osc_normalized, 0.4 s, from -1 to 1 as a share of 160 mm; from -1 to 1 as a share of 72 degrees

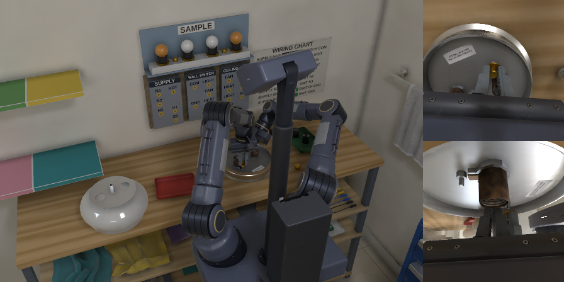R 518 -148 922, -28 67 -68, -92 -39 0, 7. L 466 -109 920, 0 0 -100, 16 99 0, 13. Base. Camera -819 460 2042, 77 -26 -58, -34 -94 -3

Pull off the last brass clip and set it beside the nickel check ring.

[0.003, -0.001, 0.090, 0.002, -0.002, -0.003, 0.50, -0.185, 0.243, 0.147, 0.002, 0.001, 0.000, 1.00, 0.000, 0.000, 0.000]
